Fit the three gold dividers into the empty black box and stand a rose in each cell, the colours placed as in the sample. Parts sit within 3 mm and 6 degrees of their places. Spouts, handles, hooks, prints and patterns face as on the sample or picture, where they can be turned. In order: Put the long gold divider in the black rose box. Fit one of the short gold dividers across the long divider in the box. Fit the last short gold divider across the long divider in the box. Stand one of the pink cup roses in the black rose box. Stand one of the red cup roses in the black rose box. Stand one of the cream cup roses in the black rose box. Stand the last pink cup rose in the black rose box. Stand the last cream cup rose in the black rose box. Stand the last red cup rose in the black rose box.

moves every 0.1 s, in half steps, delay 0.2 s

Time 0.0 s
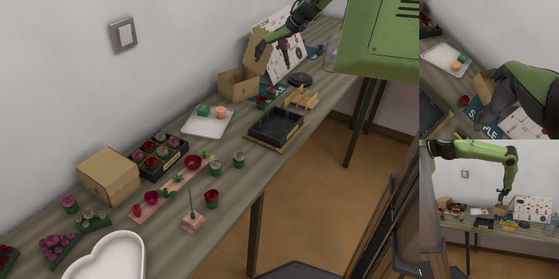C539 R552628526500600500408500539096t515488623i521606624m504606625r487607622e609524488

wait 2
Ri501500500r500489501
Ri502500500m501500500r500458494
Rm502500500r502436467
Rm502500500r503448447
Ri501500500r502476456
Rr501496478
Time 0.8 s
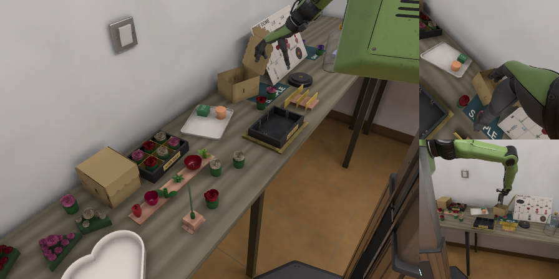C539 R552628526500600500408500539096t515488623i523605624m505606625r488551604e609524488

Rr500499493
Rt500501500i500499500m500499500r500500495
R520508503497504500500t500509501i500488501m500491500
R552518509494508499500t500511501i500485501m500488500
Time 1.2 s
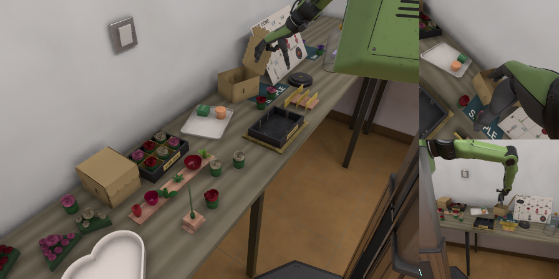C539 R552628526500600500408500539096t515488623i524605624m506606625r490539569e609524488

R578522521492512499500t500515501i500487500m500488500
R594520532489516498500t500512500i500489500m500488500
R594514539493520500500t500513500i500488500m500488500
R589508546498524501500t500513500i500487500m500488500
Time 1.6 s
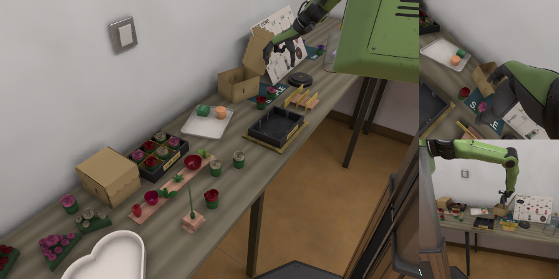C539 R565632530500600495411503545075t515501624i524590625m506594625r490540566e614528486

R565516534508522504500t500513500i500488500m500488500
R532536513519518506500t500511500i500488500m500488500
R510536500518512504500t500509500i500488500m500488500
R500518497t500509500i500488500m500488500
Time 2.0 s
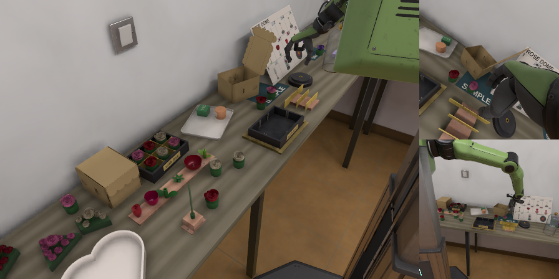C539 R581636538497600497419499559045t515517624i524575625m506579625r490540566e622536480

Rt500510500i500495500m500488500
Rt500510500i500495500m500495500
Rt500504500i500498500m500495500
Rt500504500
